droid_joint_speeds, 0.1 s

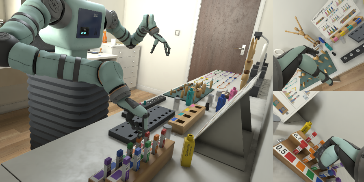R joints 30 63 -37 101 43 -63 77, 539 -357 97, 15 -2 -99, 97 -18 15, 0, tips 18 37 68, 15 39 104, 5 37 62. L joints 6 62 16 143 97 -116 79, 360 331 266, 0 0 -100, -100 0 0, 81, tips 13 10 103, 18 -89 104, 3 -90 105. Torso joints 271. Base. Camera 722 -863 396, -36 89 -29, 91 40 10

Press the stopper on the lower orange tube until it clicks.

[-0.11, 0.27, 0.09, -0.01, 0.14, 0.27, -0.17, 1.00, 0.000, 0.000, 0.000, 0.000, 0.000, 0.000, 0.000, 0.000, 0.000, -0.01, 0.01, 0.01, 0.03, 0.01, 0.00, 0.02, 0.00, 0.000, 0.000, 0.000, 0.000, 0.000, 0.000, 0.000, 0.000, 0.000, 0.002, 0.000, 0.000, 0.00]
